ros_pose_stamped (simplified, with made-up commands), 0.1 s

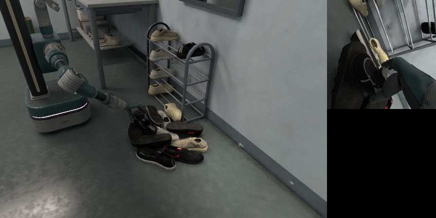R 455 -469 154, 34 -41 -85, 93 26 25, 96, tips 15 -10 124, 21 103 125, 4 104 125, -13 105 122, -28 102 103. Base. Camera -3 -1601 1057, 41 71 -57, 87 -49 2
pose: {position: {x: 0.4554, y: -0.4685, z: 0.1541}, orientation: {x: 0.605, y: 0.747, z: -0.053, w: 0.270}}
gripper: {position: 0.0960}
thumb: {thumb_x: 0.0152, thumb_y: -0.0103, thumb_z: 0.1235}
index: {index_x: 0.0210, index_y: 0.1026, index_z: 0.1253}
middle: {middle_x: 0.0044, middle_y: 0.1044, middle_z: 0.1248}
ring: {ring_x: -0.0128, ring_y: 0.1048, ring_z: 0.1219}
little: {little_x: -0.0276, little_y: 0.1023, little_z: 0.1034}
base: {forward: 0.0000, left: 0.0000, turn_left: 0.000}

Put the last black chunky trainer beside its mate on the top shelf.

pose: {position: {x: 0.4596, y: -0.4737, z: 0.1432}, orientation: {x: 0.605, y: 0.747, z: -0.053, w: 0.270}}
thumb: {thumb_x: 0.0154, thumb_y: -0.0104, thumb_z: 0.1235}
index: {index_x: 0.0212, index_y: 0.1046, index_z: 0.1243}
middle: {middle_x: 0.0044, middle_y: 0.1045, middle_z: 0.1248}
little: {little_x: -0.0274, little_y: 0.1021, little_z: 0.1038}
base: {forward: 0.0000, left: -0.0002, turn_left: 0.000}
